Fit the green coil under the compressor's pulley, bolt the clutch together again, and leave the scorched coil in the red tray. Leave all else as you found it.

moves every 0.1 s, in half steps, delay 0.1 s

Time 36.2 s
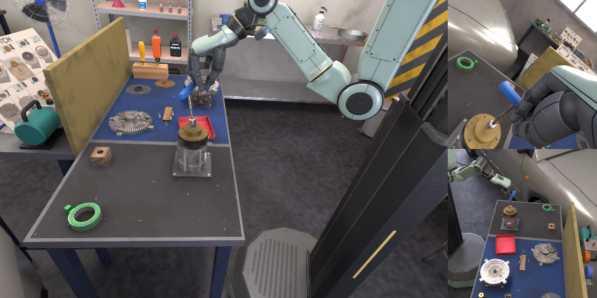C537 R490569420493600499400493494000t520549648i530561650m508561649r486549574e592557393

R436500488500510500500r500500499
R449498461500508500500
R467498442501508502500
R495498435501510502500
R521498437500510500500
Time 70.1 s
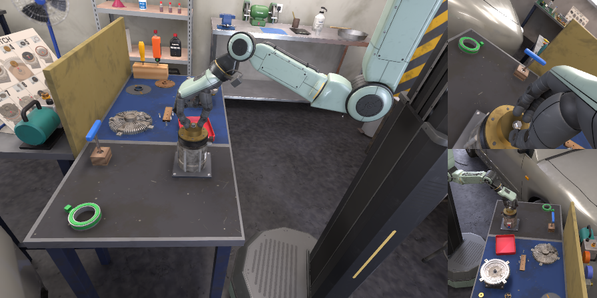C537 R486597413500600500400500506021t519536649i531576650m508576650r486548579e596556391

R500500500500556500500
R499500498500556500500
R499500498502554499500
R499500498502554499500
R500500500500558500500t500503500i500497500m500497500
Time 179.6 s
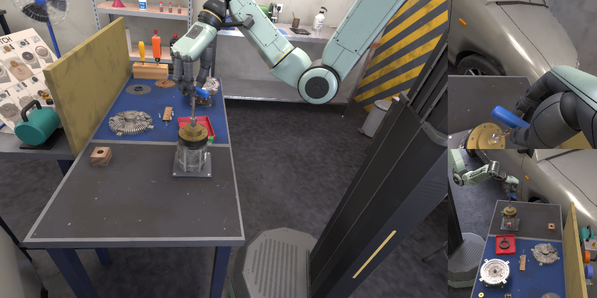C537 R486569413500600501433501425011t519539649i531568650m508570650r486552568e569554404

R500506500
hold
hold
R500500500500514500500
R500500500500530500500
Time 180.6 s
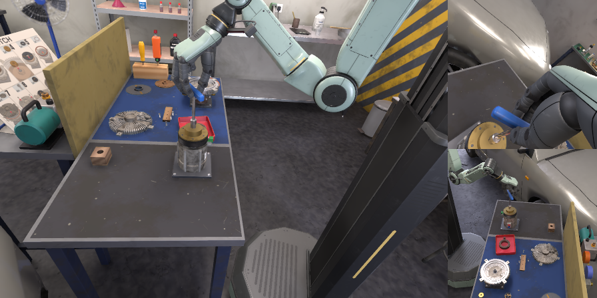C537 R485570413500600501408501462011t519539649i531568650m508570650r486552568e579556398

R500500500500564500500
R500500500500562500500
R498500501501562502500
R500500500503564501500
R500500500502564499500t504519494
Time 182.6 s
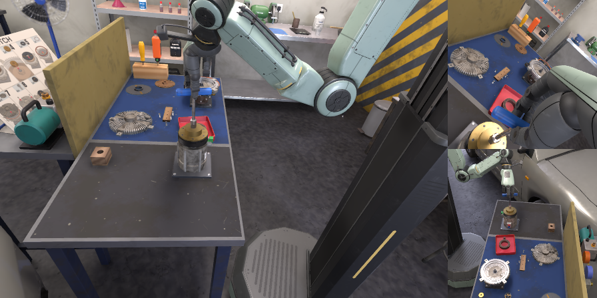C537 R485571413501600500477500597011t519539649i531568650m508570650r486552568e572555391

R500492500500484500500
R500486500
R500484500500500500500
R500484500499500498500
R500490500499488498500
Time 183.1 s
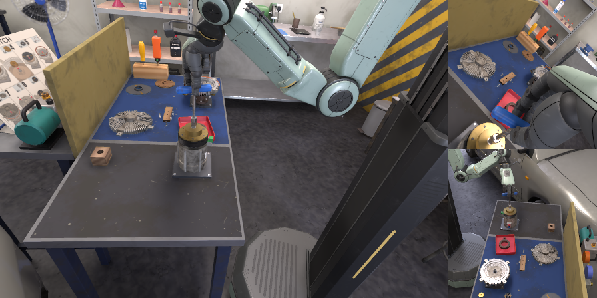C537 R485568413501600500469500595011t519539649i531568650m508570650r486552568e572555391

R500496500500474500500
R500498500500458500500
R500500500500446500500
R500500500500440500500
R502498499498438501500
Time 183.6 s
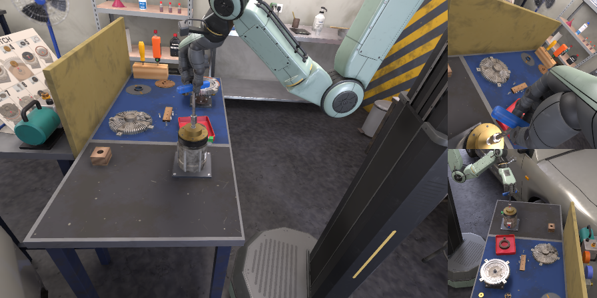C537 R485567413502600500442501581011t519539649i531568650m508570650r486552568e578556393

R502498499499440503500
R499500498501440502500
R499500498500440500500
R502498499498440501500
R502500499498440501500
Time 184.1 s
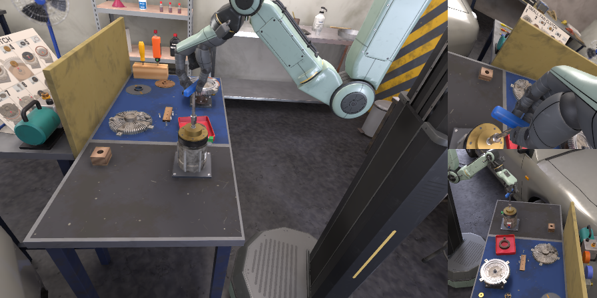C537 R485567413502600501407501536011t519539649i531568650m508570650r486552568e585556394

R500500500500440500500
R500500500500440500500
R500498500500440500500
R502498499500438500500
R502500499499438498500
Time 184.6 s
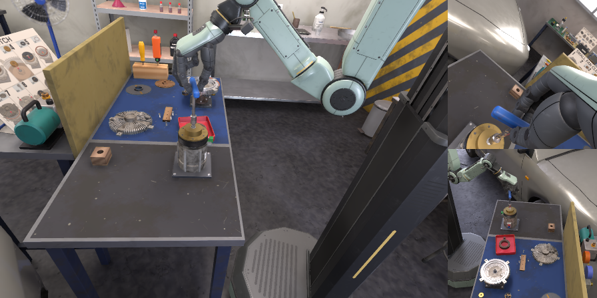C537 R485567413500600502402501479011t519539649i531568650m508570650r486552568e581556397

R500500500499440498500
R500500500498442501500
R500500500498452501500
R500498500499466498500
R502498499501482497500
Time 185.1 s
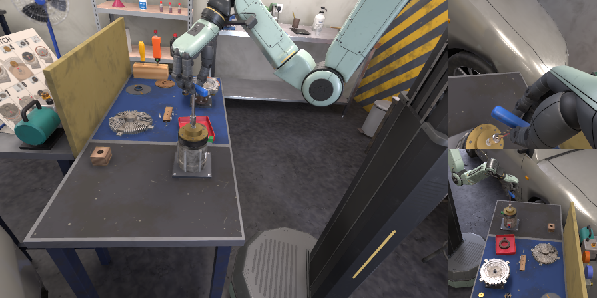C537 R485567413499600501428500431011t519539649i531568650m508570650r486552568e571554403

hold
hold
hold
R500502500497502499500
R500506500
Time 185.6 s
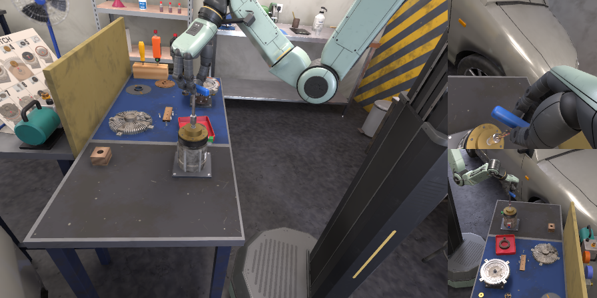C537 R486567412500600502433501426011t519539649i531568650m508570650r486552568e568553405

R500508500499500498500
R500506500
R500504500
R500506500
R500508500
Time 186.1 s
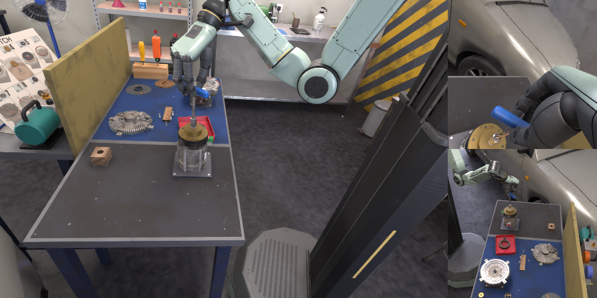C537 R486569412501600501433501426011t519539649i531568650m508570650r486552568e569553404

R500508500
R500506500
Rt504518494i498487495
hold
hold
R500500500500510500500
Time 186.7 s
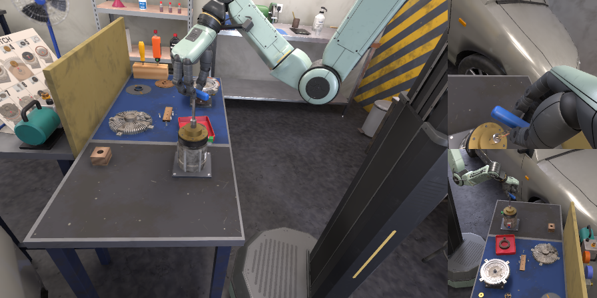C537 R486571413501600501433501426011t519538649i531568650m508570650r486552568e569554404

R500500500500524500500
R500498500500536500500
R502498499501546502500
R500498500501552502500
R500500500500552500500
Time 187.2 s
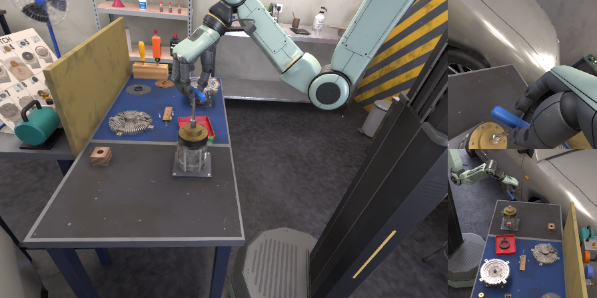C537 R485571413501600501414501450011t519538649i531568650m508570650r486552568e575555401

R500500500500550500500
R500498500501548502500
R500498500501540502500
R500500500500530500500
R500498500500516500500
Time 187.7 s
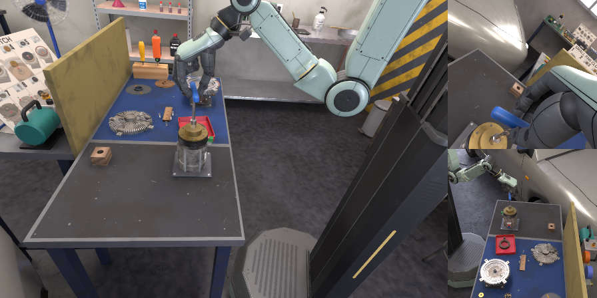C537 R485571413501600500400501491011t519538649i531568650m508570650r486552568e584556396

hold
hold
R500500500500510500500
R500500500500522500500
R502498499500536500500
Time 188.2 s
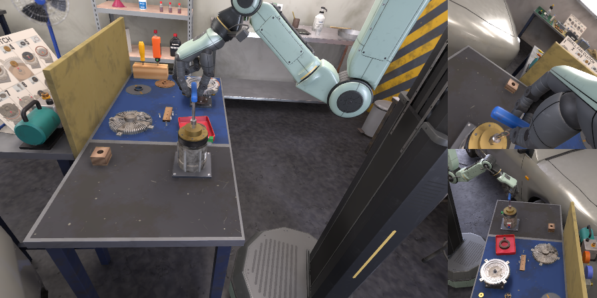C537 R485571413501600500400501501011t519538649i531568650m508570650r486552568e586556395

R500498500500546500500
R500500500500550500500
R501500502500552500500
R501498502502552499500
R500498500502550499500
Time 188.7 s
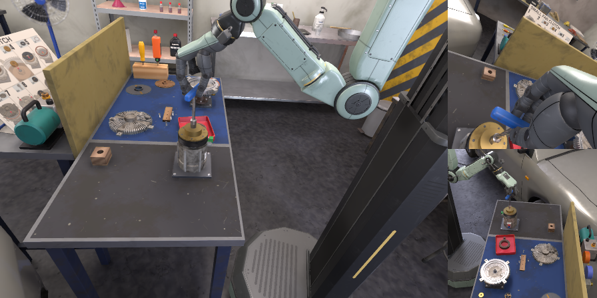C537 R485571413500600500410501544011t519538649i531568650m508570650r486552568e588557394

R500500500500540500500
R500498500500528500500
R500498500500516500500
hold
hold
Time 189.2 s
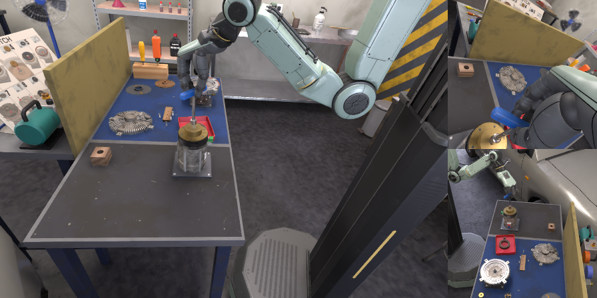C537 R485571413500600500426500567011t519538649i531568650m508570650r486552568e585556393

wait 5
Rt505519494i497487494m500494497
hold
R500500500500502500500
R500498500500512500500
R500498500500524500500
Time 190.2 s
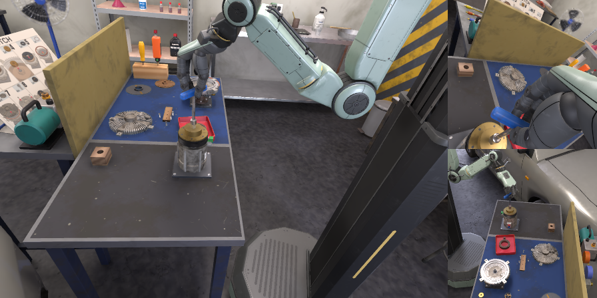C537 R485571413500600500427500568011t519538649i531567650m509571650r486552568e584556393

R500498500500538500500
R500498500500548500500
R500500500500554500500
R500500500500552500500
R502500499499542498500t508518495i497489496m499490497
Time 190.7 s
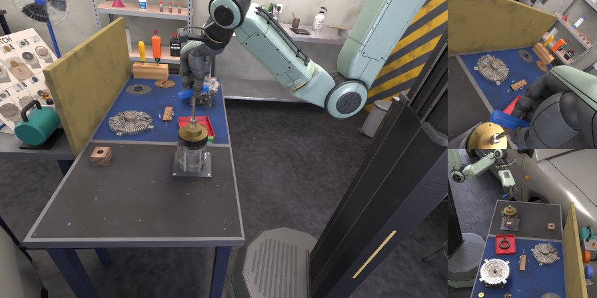C537 R485571413500600500456500590012t517539648i531566649m509572650r486552568e578556392

R501498502499532498500
R501498502500518500500
R502500499t510519494m498489495
hold
hold
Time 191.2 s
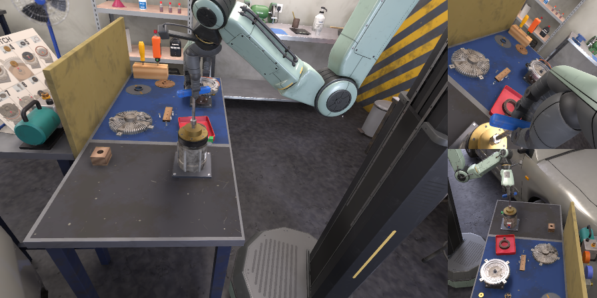C537 R485571414500600500479500598012t516538649i530565649m509573651r486552568e572555391

hold
R500500500499492498500
R500500500499480498500
R502500499500468500500
R502500499500462500500
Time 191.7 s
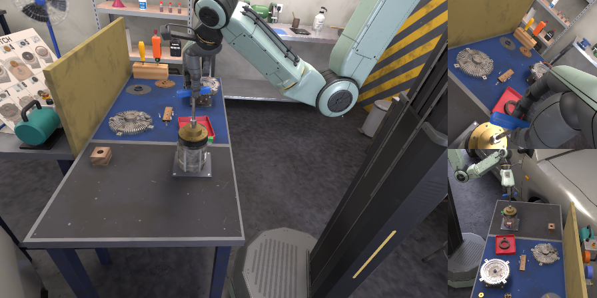C537 R485571413501600499471501596012t518538649i530566649m508572650r486552568e573555392

R500500500500466500500
R499498498500476500500t507520494m500493497
R499488498500486500500
R498476501t504521493m500495498
R494472500499498503500
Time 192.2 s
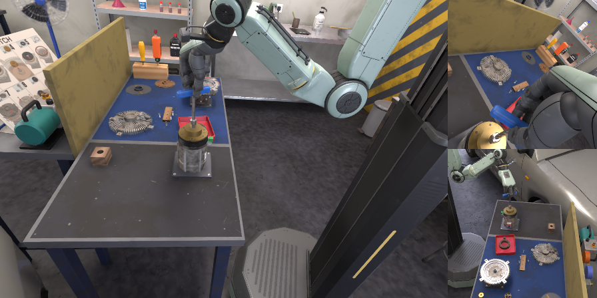C537 R485570413501600500446501584012t522537649i531567650m508569649r486552568e579556393

R485474500499496503500
R461484499501486502500
R432494498503478503500t503520494
R412498498503470507500
R402500498503466507500
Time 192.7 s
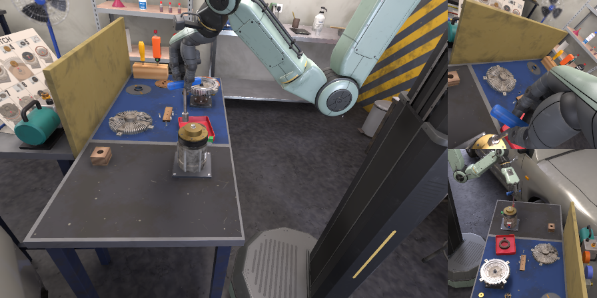C537 R477565413499600500438499578011t522538649i531568650m508569649r486552568e571555393

R402504500503466507500
R404510499504464509500
R407520500503464512500t502520494m500496498
R410530498502464510500
R415540499502464510500
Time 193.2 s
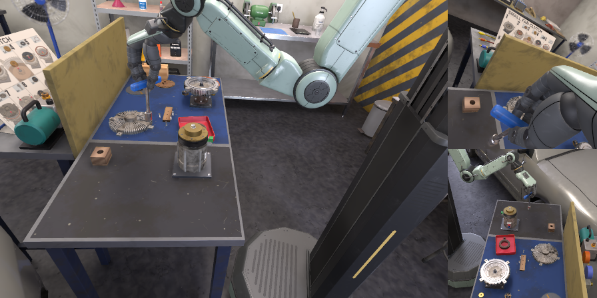C537 R450567413493600502416493554011t522538649i531568650m508569649r486552568e559551395

R417548498502464510500
R422558500502464510500
R426566499503464512500
R428566500503466512500t502519494m499494498
R431564501502468510500
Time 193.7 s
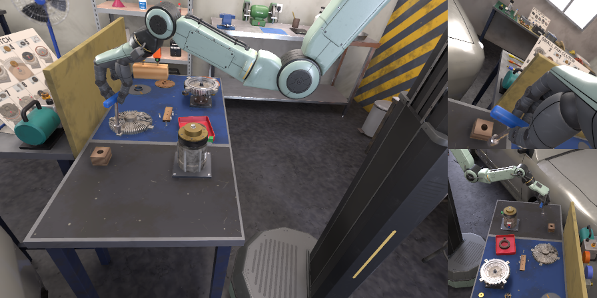C537 R427582412485599501404486522012t521538649i531568650m508570650r486552568e549547399

R444560500503474507500
R461556499502480506500
R480546500
R494536500500496504500
R502522499
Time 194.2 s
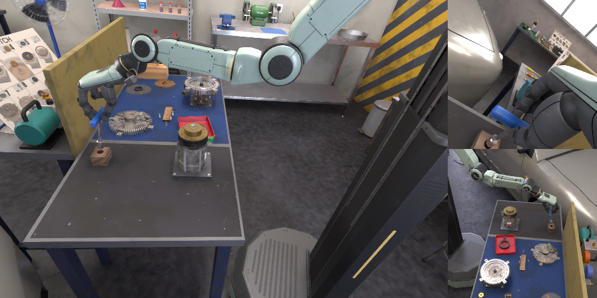C537 R414598412481598499402481501012t521538649i531568650m508570650r486552568e539542402

hold
R500500500t501519494
hold
hold
R500500500501500502500
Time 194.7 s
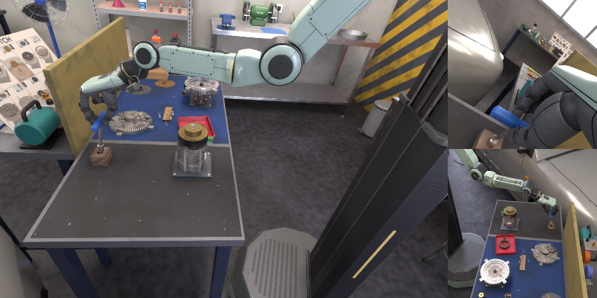C537 R414600412480598499402480500012t520538649i531568650m508570650r486552568e539542402

R501502502502500504500
R501504502502500506500
R499502503502500506500
R500502500
hold
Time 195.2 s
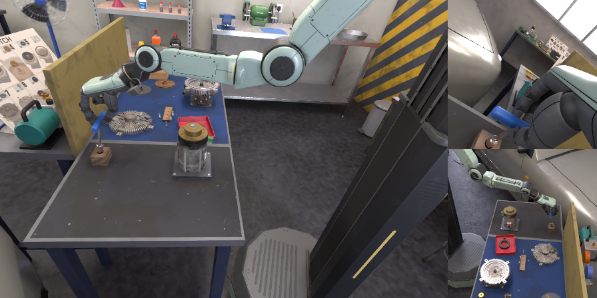C537 R413601412476597500403476500012t520538649i531568650m508570650r486552568e540543402

hold
hold
R502498499501504502500
R502500499499506503500
R502504499499504503500
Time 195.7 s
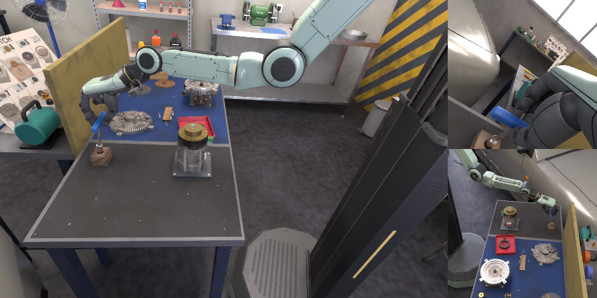C537 R413601412475597501403475502012t520538649i531568650m508570650r486552568e541543402

R500504500
R497502499500500496500
R494498500501500491500
R485500500503500486500t500519494i498489496m500494497
R475504497502500480500
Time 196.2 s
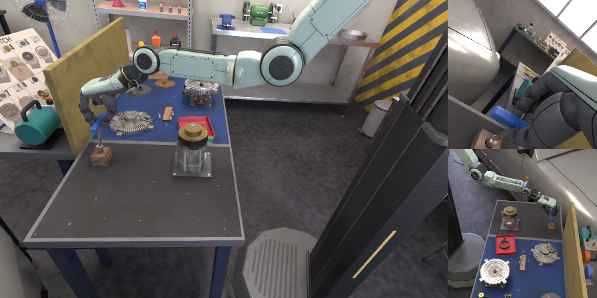C537 R413602413479598501402479503012t520538649i531567650m508570650r486552568e540542402

R469502498502500478500
R473504498502500478500
R485502500501500487500
hold
hold
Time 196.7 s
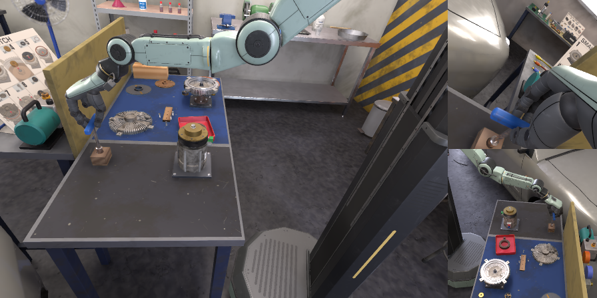C537 R407604412496600502400495502012t519538649i531567650m508571650r486552568e524531403

hold
R500498500
hold
R500500500500506500500
R500500500500518500500
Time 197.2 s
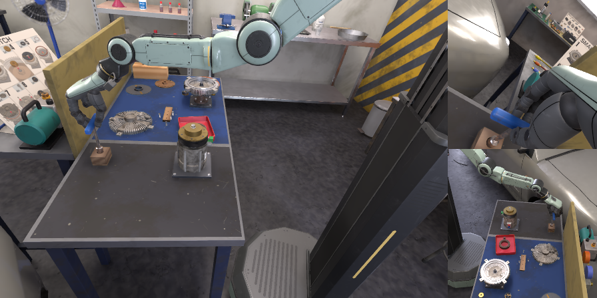C537 R407603412495600502400495503012t519538649i531567650m508571650r486552568e524531403

R501502497501524502500
R501502497499526503500
R500504500500530500500
R498502501500534500500t503519494m500492496
R499502498501534502500
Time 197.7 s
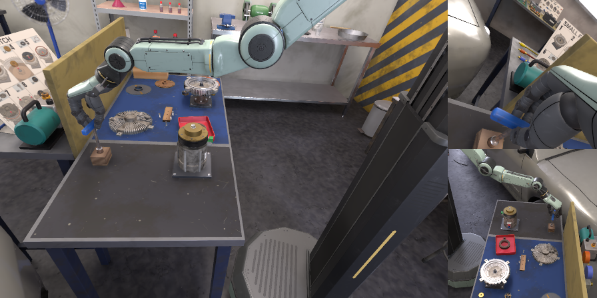C537 R407604412495600503404494528012t519538649i531567650m508571650r486552568e525532399

R500502500503532501500
R500502500502520499500
R500504500500498500500
R502506499500480500500
R503508501500474500500
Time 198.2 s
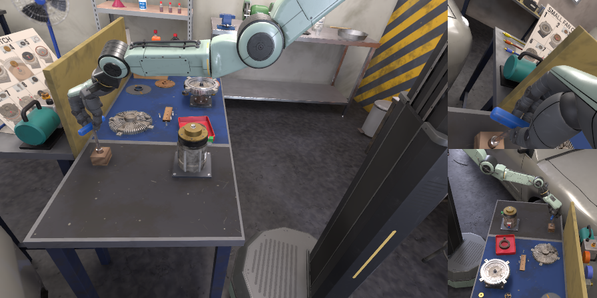C537 R407605412495600504409494541011t519538649i531567650m509570650r486552568e523530396

R501510502500478500500
hold
hold
hold
hold
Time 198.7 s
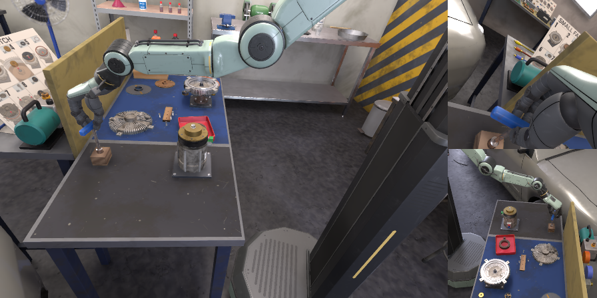C537 R407605412494600504405493530011t520538649i531568650m509570649r486552568e524531399

R503502503499492498500
R503496503499488498500
R499494503500504500500
R500498500500524500500
R501500497500532500500
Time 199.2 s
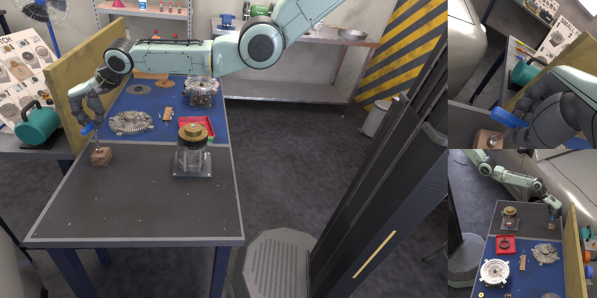C537 R407605412495600503405494531011t520538649i531567650m509571650r486552568e525532399

R500500500501530502500
R500502500503510501500
R500504500502488499500
R501506502500476500500
R501504502500474500500
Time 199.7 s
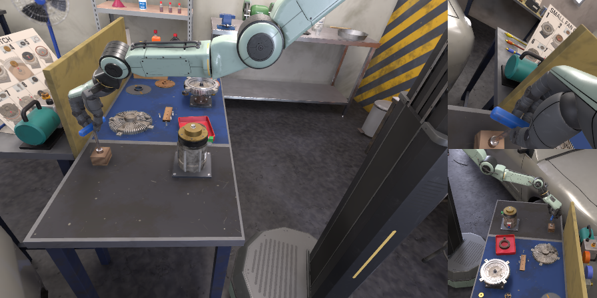C537 R407606412495600504408494539011t520538649i531567650m509571650r486552568e523531397

R500502500500484500500
hold
hold
hold
R501504502500488500500
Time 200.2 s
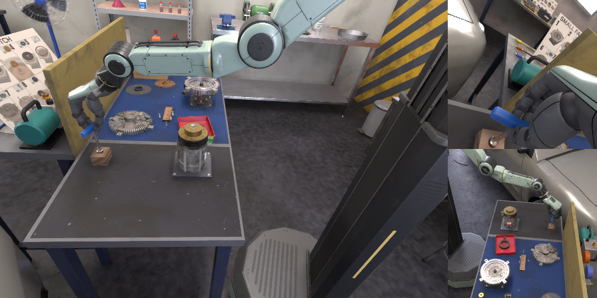C537 R407606412495600504405494530011t520538649i531567650m509571650r486552568e524531399

R503510501500476500500
R501512502500472500500
R500512500500474500500t502514496i498492497m499494498
R500508500t500505499i499497499m500498499
R500506500500496500500t500499500i500501500m500501500
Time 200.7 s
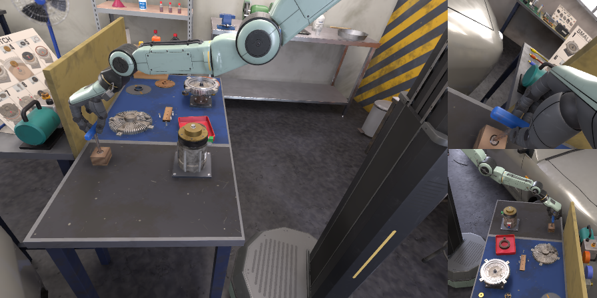C537 R407609412494600503401494510012t520538649i531568650m509571650r486552568e523530402

hold
R502504499t500499500i500501500m500501500
Ri500501500m500501500
R500502500t500497500i500503500m500503500
Rt500494500i500508500m500506500r500498503
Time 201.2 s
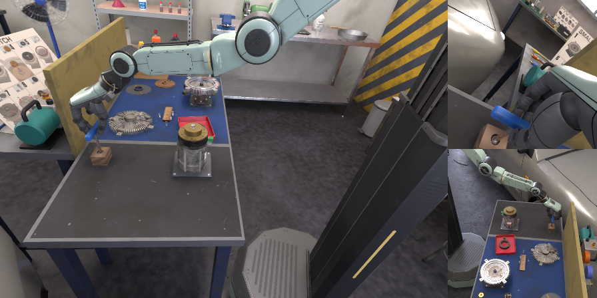C537 R407610412494600503401494509016t519536649i531570650m509573650r486552568e523530402

Ri500509500r500497507
Rt500498500i500506500r500497508
Rt500502500m499501500r500498507
R500496500r500499505
R500482500
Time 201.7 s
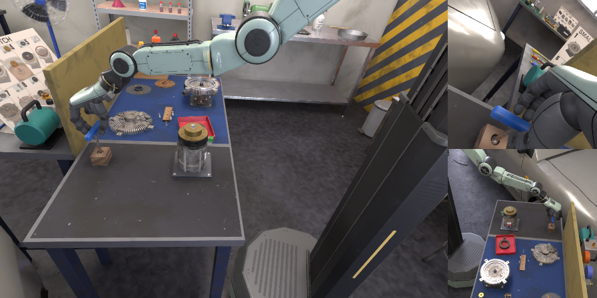C537 R407610412494600503401494509027t519532649i531578650m508578650r487548577e523530402

R502464499t500500499i500501500m500502500r500500502
R506448500499500503500t500496500i500505500m500505500
R513444501500500504500t500492500i500508500m500508500
R528450504501500508500t500490500i500510500m500510500
R540460503502500514500t500489500i500511500m500511500
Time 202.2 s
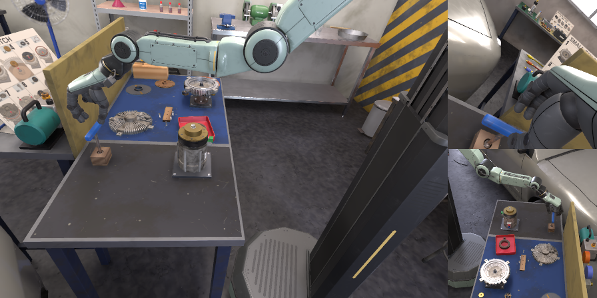C537 R409598412491600503401491510037t519528649i531584650m508585650r487548579e528535401

R547464504501500517500t500489500i500511500m500511500
R552460504501502519500t500488500i500511500m500511500
R559458506502502521500t500488500i500511500m500511500
R565456505503502523500t500490500i500509500m500509500
R575452503502502525500
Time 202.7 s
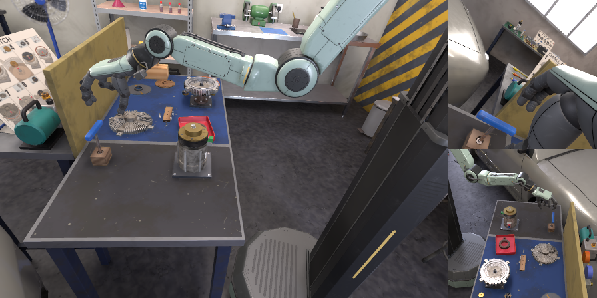C537 R423586414473596505404473510072t519511649i531602650m508602650r487548579e550548399

R588450502502502530500
R592454498502502532500
R595462495502502532500
R596468490504502531500
R595474488503502529500
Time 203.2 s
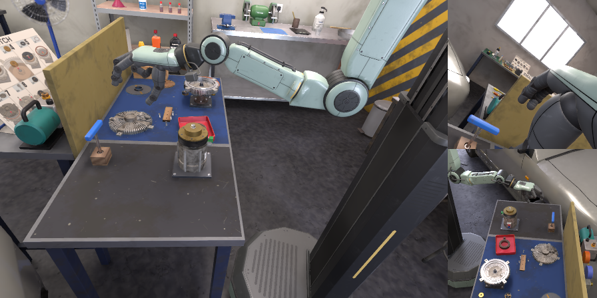C537 R446573413448585508416447511080t519506649i531605650m508606650r487548579e582556395

R580482488502500525500
R558488493501500519500
R532494498500500511500
R510500498
hold
